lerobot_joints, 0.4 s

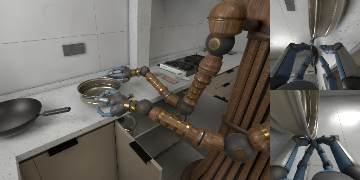R joints 86 10 1 105 65 -60 -11, 345 -910 936, 82 -56 -13, -33 -63 70, 11, tips 0 -19 178, 19 0 178, 0 11 178, -10 0 178. L joints -43 36 -25 70 12 -24 49, 571 -603 937, 40 -90 -19, -70 -17 -69, 46, tips 0 33 179, 33 0 179, 0 -33 178, -32 0 179. Torso joints 296. Camera 894 141 1433, -54 -70 -47, -79 61 0
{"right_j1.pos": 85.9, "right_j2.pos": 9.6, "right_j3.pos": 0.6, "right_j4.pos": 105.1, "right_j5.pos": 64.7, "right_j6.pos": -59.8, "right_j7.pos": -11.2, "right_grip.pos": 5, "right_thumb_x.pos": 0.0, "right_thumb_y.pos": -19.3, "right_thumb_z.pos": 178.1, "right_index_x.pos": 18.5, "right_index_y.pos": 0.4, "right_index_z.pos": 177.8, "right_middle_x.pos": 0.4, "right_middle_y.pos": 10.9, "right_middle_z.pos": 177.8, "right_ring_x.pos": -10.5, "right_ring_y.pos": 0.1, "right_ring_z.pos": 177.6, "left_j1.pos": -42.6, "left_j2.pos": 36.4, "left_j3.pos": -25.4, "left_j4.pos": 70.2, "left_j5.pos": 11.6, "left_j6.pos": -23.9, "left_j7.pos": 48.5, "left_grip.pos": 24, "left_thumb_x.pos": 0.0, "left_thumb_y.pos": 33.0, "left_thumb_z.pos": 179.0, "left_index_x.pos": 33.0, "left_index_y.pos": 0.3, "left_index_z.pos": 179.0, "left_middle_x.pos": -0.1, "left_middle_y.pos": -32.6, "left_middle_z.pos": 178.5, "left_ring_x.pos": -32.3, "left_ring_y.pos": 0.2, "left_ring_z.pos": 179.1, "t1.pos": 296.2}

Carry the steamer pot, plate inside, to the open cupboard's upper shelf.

{"right_j1.pos": 85.9, "right_j2.pos": 9.7, "right_j3.pos": 0.6, "right_j4.pos": 105.2, "right_j5.pos": 64.7, "right_j6.pos": -60.0, "right_j7.pos": -10.9, "right_grip.pos": 0, "right_thumb_x.pos": 0.0, "right_thumb_y.pos": 6.4, "right_thumb_z.pos": 161.5, "right_index_x.pos": -16.4, "right_index_y.pos": -1.5, "right_index_z.pos": 152.8, "right_middle_x.pos": 0.3, "right_middle_y.pos": -23.6, "right_middle_z.pos": 151.0, "right_ring_x.pos": 23.4, "right_ring_y.pos": -0.6, "right_ring_z.pos": 150.8, "left_j1.pos": -46.8, "left_j2.pos": 41.5, "left_j3.pos": -22.4, "left_j4.pos": 60.1, "left_j5.pos": 8.9, "left_j6.pos": -18.7, "left_j7.pos": 50.9, "left_grip.pos": 24, "left_thumb_x.pos": 0.0, "left_thumb_y.pos": 32.3, "left_thumb_z.pos": 178.9, "left_index_x.pos": 32.8, "left_index_y.pos": 0.3, "left_index_z.pos": 179.0, "left_middle_x.pos": -0.2, "left_middle_y.pos": -32.7, "left_middle_z.pos": 178.6, "left_ring_x.pos": -32.5, "left_ring_y.pos": -0.3, "left_ring_z.pos": 179.0, "t1.pos": 296.3}
